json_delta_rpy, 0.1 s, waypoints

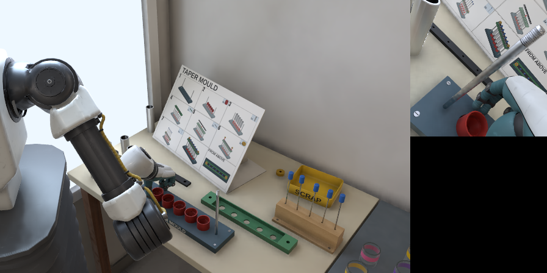R 237 -378 824, 0 0 -100, 78 -63 0, 46, tips 15 16 124, 23 77 125, 7 78 126, -10 40 66, -22 39 59. Base. Camera -787 -350 1729, 81 -14 -56, -16 -99 1

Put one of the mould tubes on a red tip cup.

{"arm": {"position": {"x": 3.7, "y": -3.1, "z": 53.8}, "rotation": {"roll": 0.1, "pitch": -0.2, "yaw": 0.5}, "grip": 0.49, "thumb": {"thumb_x": 0.0, "thumb_y": 0.1, "thumb_z": 0.0}, "index": {"index_x": 0.0, "index_y": 0.1, "index_z": 0.0}, "middle": {"middle_x": -0.1, "middle_y": -0.4, "middle_z": 0.0}, "ring": {"ring_x": 0.0, "ring_y": 0.0, "ring_z": 0.1}, "little": {"little_x": 0.8, "little_y": -0.7, "little_z": 0.6}}, "base": {"forward": 0.1, "left": 0.3, "turn_left": 0.0}}
